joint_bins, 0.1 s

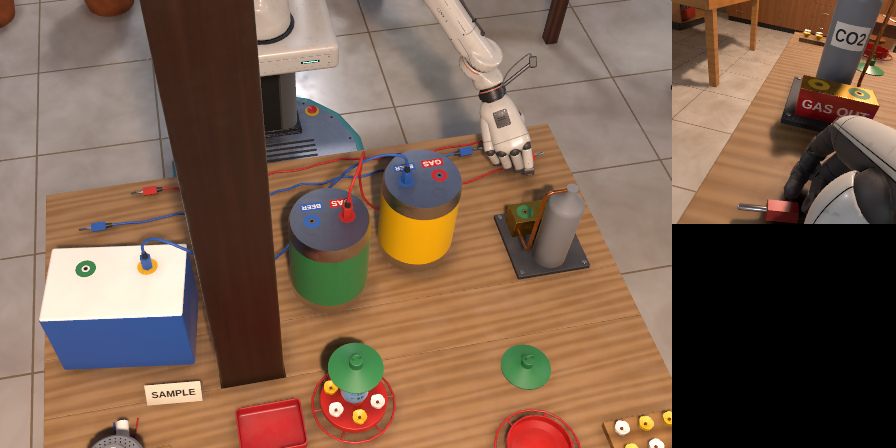R joints -54 48 91 -90 25 138, 548 591 0, 4 41 -91, 99 -11 0, 18, tips 25 39 154, 24 94 156, 9 61 105, -14 57 94, -30 55 84. Torso joints 459. Base. Camera 1821 -163 1563, -59 13 -79, 19 98 1

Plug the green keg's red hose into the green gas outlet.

128 128 128 128 128 128 33 128 128 128 128 128 128 128 128 128 128 128 128 128 128 128 128 128 128 128
